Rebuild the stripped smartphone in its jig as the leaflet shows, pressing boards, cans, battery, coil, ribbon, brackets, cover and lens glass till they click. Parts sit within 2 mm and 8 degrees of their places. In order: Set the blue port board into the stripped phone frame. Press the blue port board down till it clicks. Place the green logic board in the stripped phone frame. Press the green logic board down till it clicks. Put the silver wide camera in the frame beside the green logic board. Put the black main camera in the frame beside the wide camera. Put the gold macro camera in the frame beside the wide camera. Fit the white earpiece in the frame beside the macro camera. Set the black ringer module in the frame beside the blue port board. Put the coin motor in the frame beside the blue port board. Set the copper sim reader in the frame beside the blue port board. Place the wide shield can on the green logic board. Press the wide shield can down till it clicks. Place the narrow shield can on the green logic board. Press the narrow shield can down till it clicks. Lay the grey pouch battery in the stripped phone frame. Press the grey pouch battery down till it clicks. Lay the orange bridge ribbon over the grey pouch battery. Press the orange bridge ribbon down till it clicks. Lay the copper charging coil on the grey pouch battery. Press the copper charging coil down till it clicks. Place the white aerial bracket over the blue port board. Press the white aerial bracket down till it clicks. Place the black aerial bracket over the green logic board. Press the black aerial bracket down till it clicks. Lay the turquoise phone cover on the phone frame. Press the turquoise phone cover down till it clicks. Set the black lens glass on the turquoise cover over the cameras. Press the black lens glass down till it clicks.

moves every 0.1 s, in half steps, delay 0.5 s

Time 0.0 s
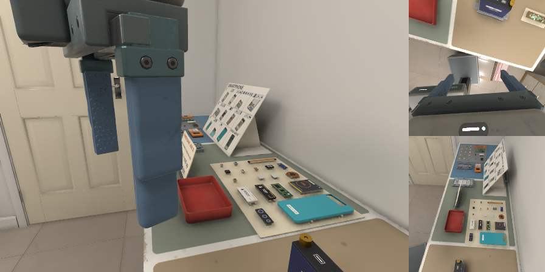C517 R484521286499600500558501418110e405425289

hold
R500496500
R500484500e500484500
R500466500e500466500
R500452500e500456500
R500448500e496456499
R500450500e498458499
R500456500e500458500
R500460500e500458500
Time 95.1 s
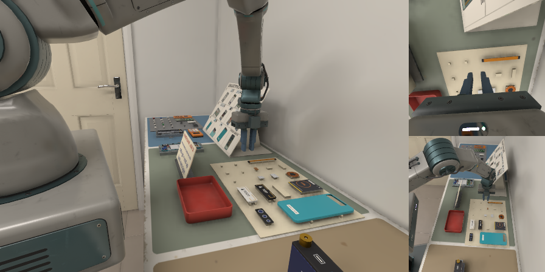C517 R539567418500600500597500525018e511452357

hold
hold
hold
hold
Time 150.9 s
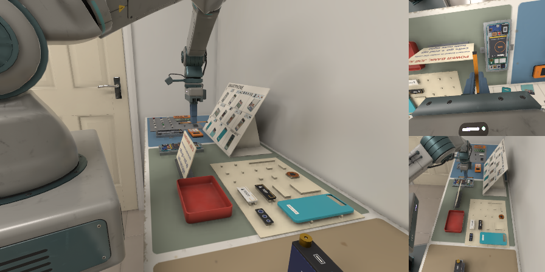C517 R486551449500600497475503597008e498454376

R498534499
R500520500
R500508500
hold
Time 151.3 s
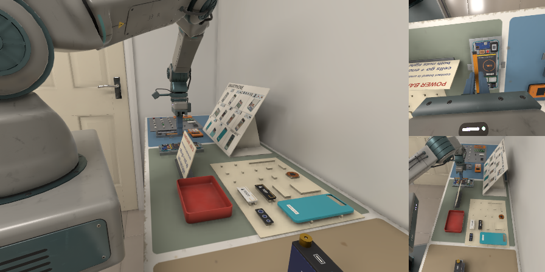C517 R475568456500600496474504597008e493465386

hold
hold
R500500500
hold
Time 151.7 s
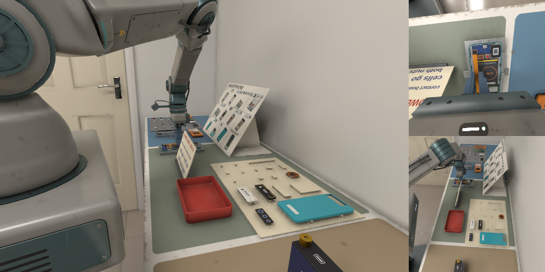C517 R475575457500600496475504597008e493468387

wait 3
R499504498
R499508498e506510500
R498510499
R500508500
R500506500
R500506500
hold
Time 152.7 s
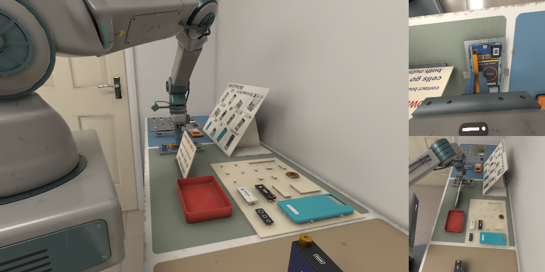C517 R475575457500600496475504597008e493468388

R500504500
hold
R500500500499500502505
hold
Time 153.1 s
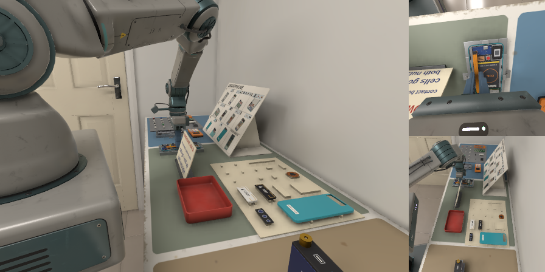C517 R474577456500600496474504597008e493470388

hold
hold
hold
R500498500
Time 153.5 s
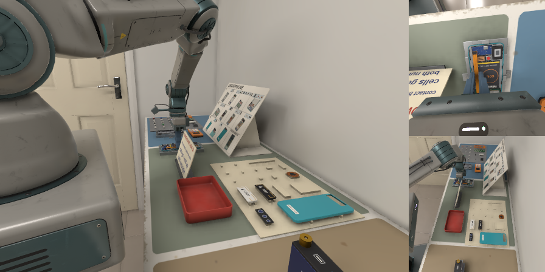C517 R474578457500600496474504597013e493471388

R500494500
R501492498
R501492498
hold
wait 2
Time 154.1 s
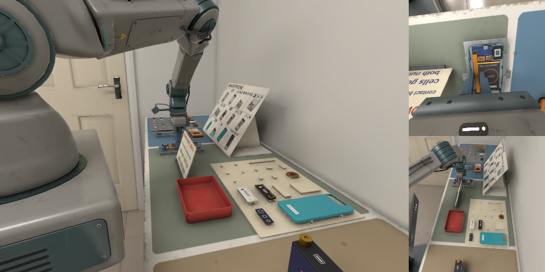C517 R474577457500600496474504597013e493470388

R499500502504500501487
R497502505508500502500
hold
hold
R502504501
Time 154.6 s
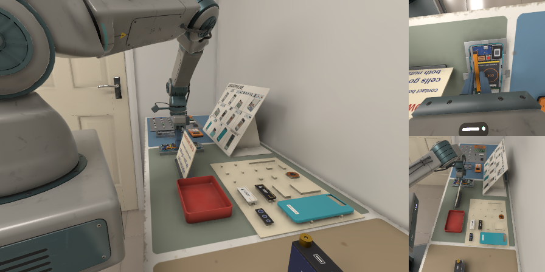C517 R474576456500600496474504597013e494470387

R502508501
R500514500
R498516499
R498522499
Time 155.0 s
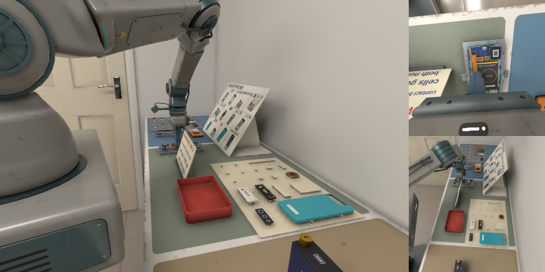C517 R474577457499600499474500597000e494469387

R501528498
R500528500
hold
hold
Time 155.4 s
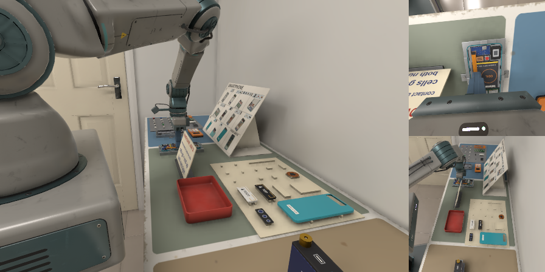C517 R474578457499600499474500597000e494470387

R501500498
R502468499
R515430498
R532402496501502498500
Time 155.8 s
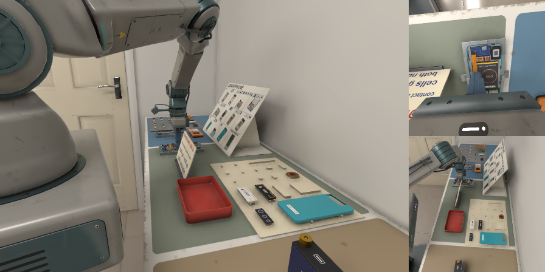C517 R474578457499600500475500597000e494470387

R555408494501520498500
R576422496500538500540
R591436492500544500540e525474461
R598446489500540500540
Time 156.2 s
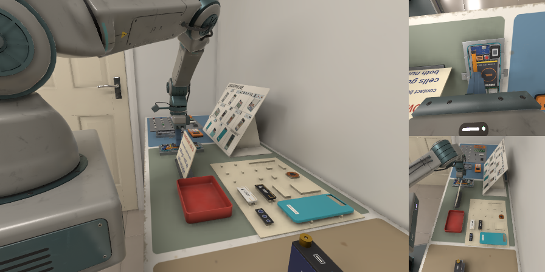C517 R475574457499600499474501597000e494469387

R600458482500536500515
R600468473500534500500
R601482463501538498500
R600496452501542498500
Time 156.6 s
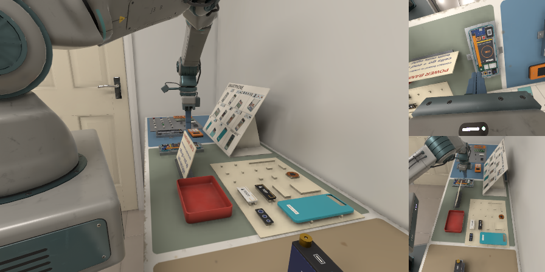C517 R490554456500600500496500600031e498457377

R594510445500550500500
R590522437500554500500
R584530434500550500500
R582532433500544500500e533510461
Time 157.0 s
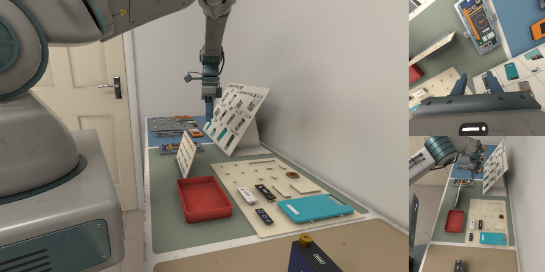C517 R511547451500600500523500597046e503454370

R583534431498540499500e533516461
R583534431500540500500
R580534433500540500500
R580532433500540500500
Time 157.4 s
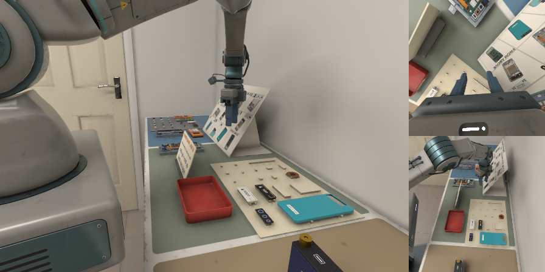C517 R530551438500600500556500583046e509453362

R580534433500540500500
R580534433499540502500
R580532433498540499500
R572532439498538499500
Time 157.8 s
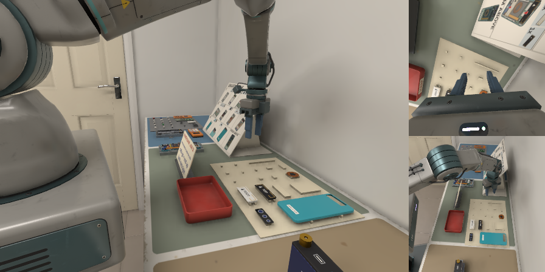C517 R545557425500600500576500565046e514456355

R549532457500526500500
R525534478500512500500
R510526492
R502518499
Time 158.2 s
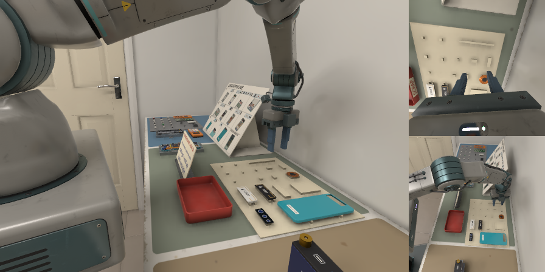C517 R562564411499600500592501540046e520461349

hold
hold
hold
hold
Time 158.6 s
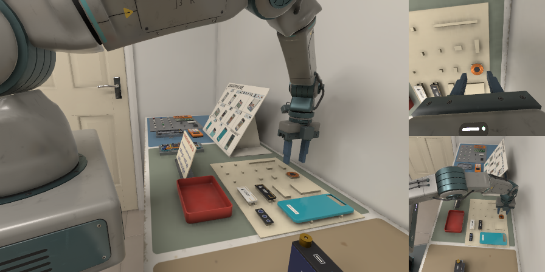C517 R571572404499600499597501525046e523468346

R500500500
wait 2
R500520500
R499538498
R499540498
R500526500502500501500
R500514500
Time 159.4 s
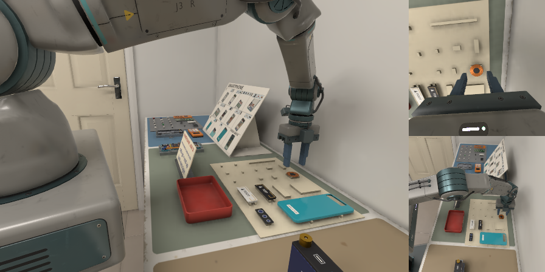C517 R571573404499600499597501525046e523468346

R500508500
R500504500
hold
R500500500500500500489
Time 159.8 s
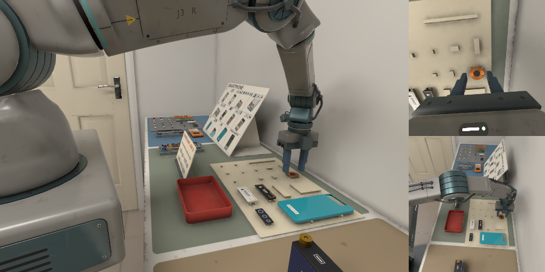C517 R571579403499600499597501525046e524473347

hold
hold
hold
R498470501
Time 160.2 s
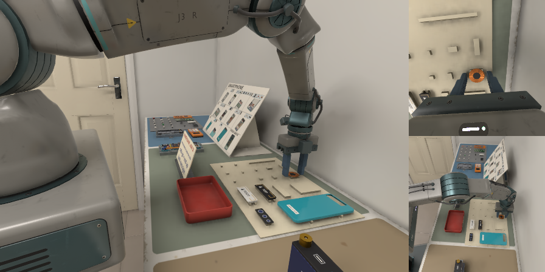C517 R571581403499600500597501525046e525474347

R492442508e492462490
R466432526
R440446544
R421460562
R414474566
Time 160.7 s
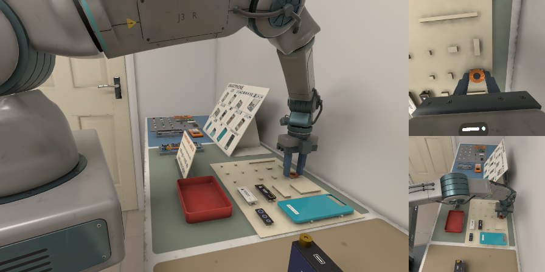C517 R571581403499600500597501525037e525474347

R411482567500500500500
R411484567
R411482569
R411482567
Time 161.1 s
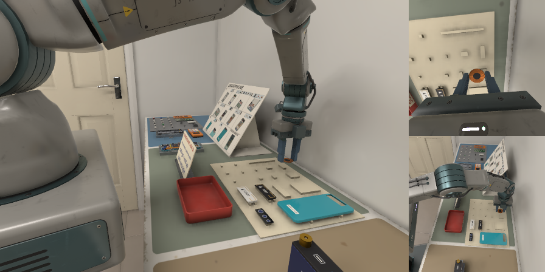C517 R565569408499600500597501525037e521464348

R411482567e464486542
R411484567e464490542
R409484567e461492543
R409486567e457494544
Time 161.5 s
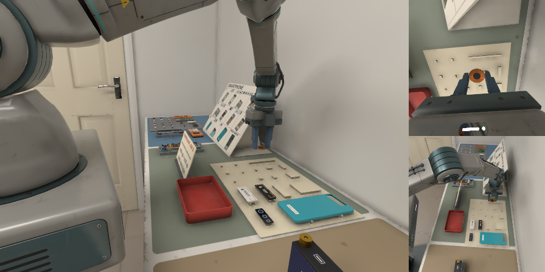C517 R546564422499600500597501525037e514457357

R408492564e456500546
R405500559e456504546
R402510554e456508546
R402520548e456514546
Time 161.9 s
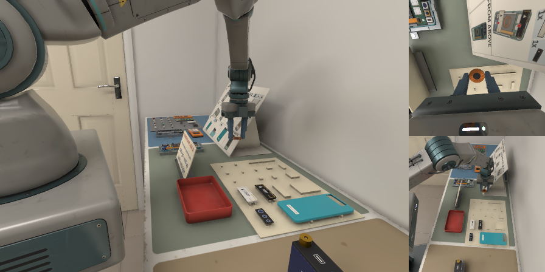C517 R525560438499600500597501525037e504454369

R401528544e457518544
R400536539
R403538536
R411540532
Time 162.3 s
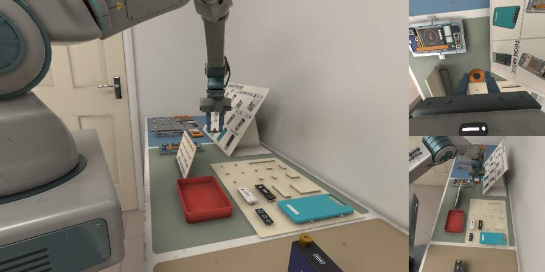C517 R506559451499600499597501525037e495454379

R438540521
R466540510
R489530503
R498518501
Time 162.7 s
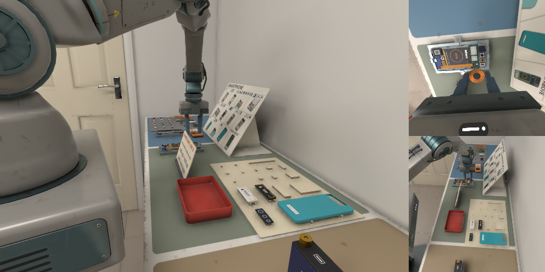C517 R485565461500600499597501525037e485459389

R500508500
hold
hold
hold
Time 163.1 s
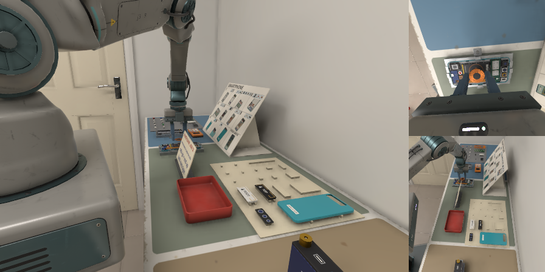C517 R473574464500600499597501525037e480464394

hold
hold
hold
hold
hold
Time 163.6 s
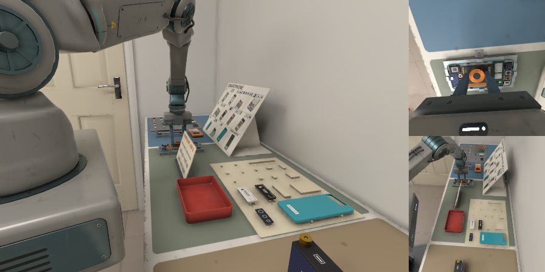C517 R473576465499600499597501525037e480465394

R502504501
R502508501
R502508501498500499500
hold
R500504500
R501506498
R501506498
R500504500
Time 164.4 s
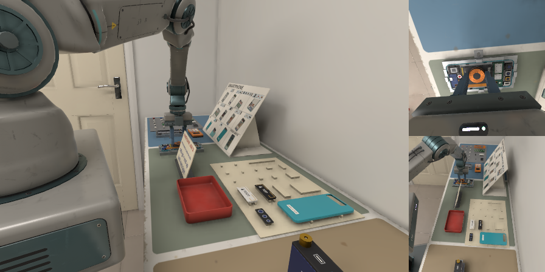C517 R474577465499600499597501525037e480465394

hold
R500500500500500500504
hold
hold
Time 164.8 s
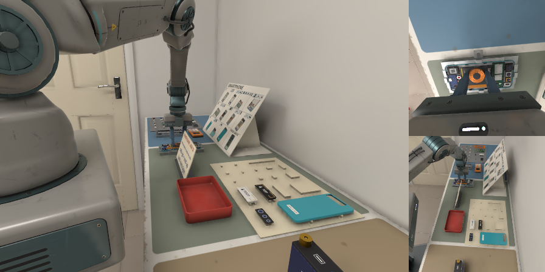C517 R474578465500600499597501525037e480467395

R500496500
R500494500
R500492500
R501492498
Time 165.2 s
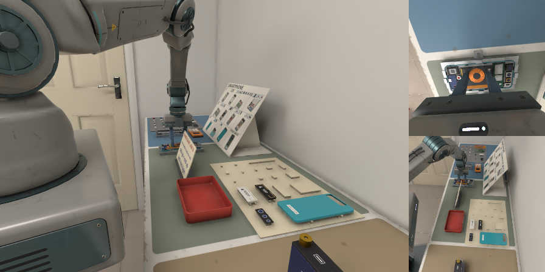C517 R474578465500600499597501525041e480467395

hold
hold
hold
R500500500500500500460
hold
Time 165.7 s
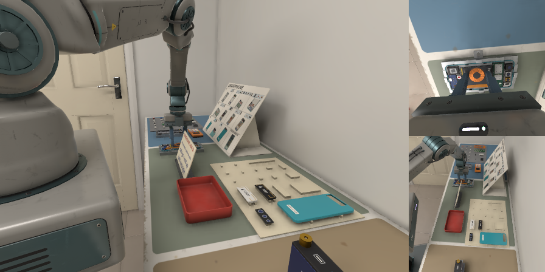C517 R474577465500600499597501525041e480466395

hold
hold
hold
hold
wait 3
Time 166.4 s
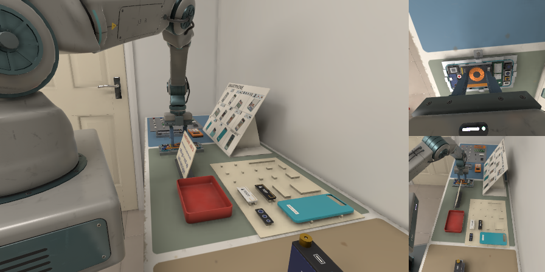C517 R474576465500600499597501525026e480466395

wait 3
R500502500
R500506500
R500512500
R500516500
R500518500
R500526500
R500528500
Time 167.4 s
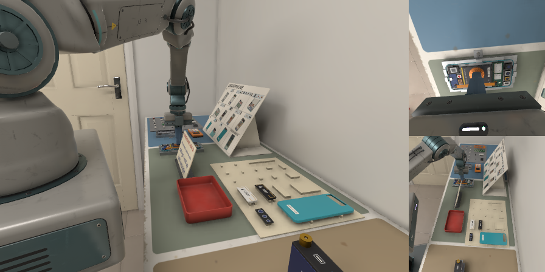C517 R474576465500600499597501525000e480466395

hold
hold
R502498499
R509472496499502502500
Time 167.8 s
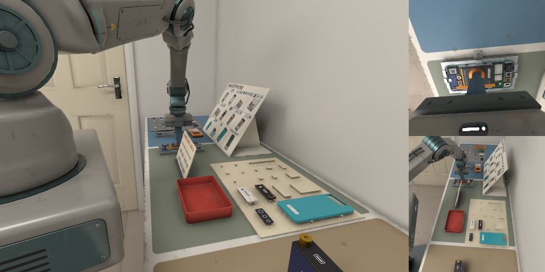C517 R474578465500600499597500525000e480467395

R537452487500514500500
R566446472502528501540
R589458464502536501540
R598468460500540500540
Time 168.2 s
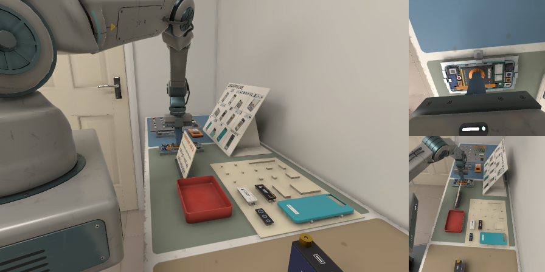C517 R474578465500600499597500525000e480467395

R599472456501538498540e543476458
R595476447501536498532
R588482435500536500500
R577486421500538500500
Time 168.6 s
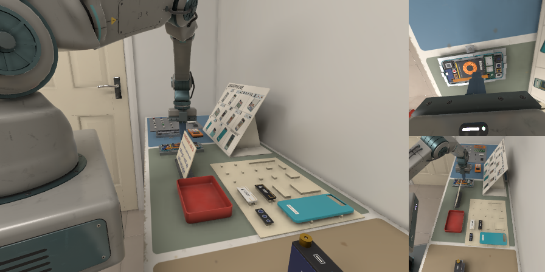C517 R481570462499600499599501516007e483461391

R562492409500546500500
R548498401500556500500
R535504395500556500500
R529508394500550500500
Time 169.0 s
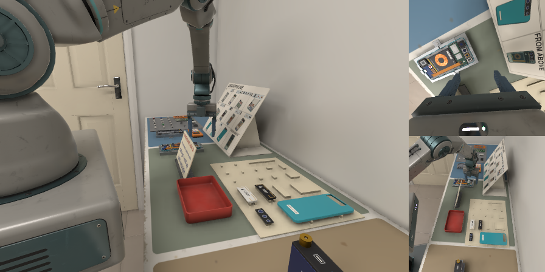C517 R503564451500600500599500485079e493453379

R525508391499544502500
R525508391499542502500
R523508390498540499500
R523510392498540499500
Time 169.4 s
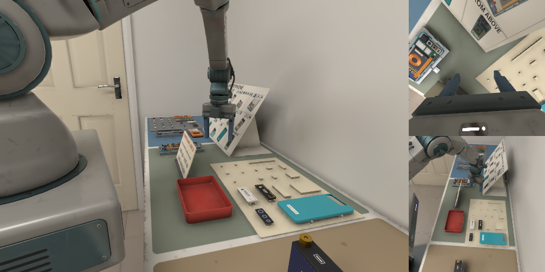C517 R515563431500600500587500451079e496443368

R523510392499540502500
R525508391499542502500
R525508393500542500500
R523510400500538500500
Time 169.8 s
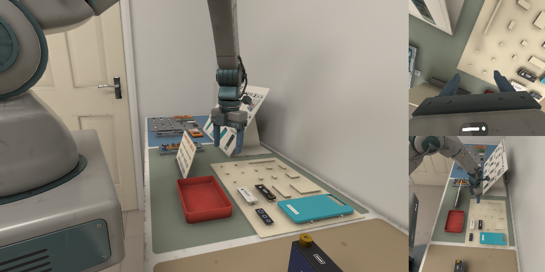C517 R520564411499600500569501428079e497437361

R515518429500526500500
R508524463500512500500
R503524488498504501500
R501518498
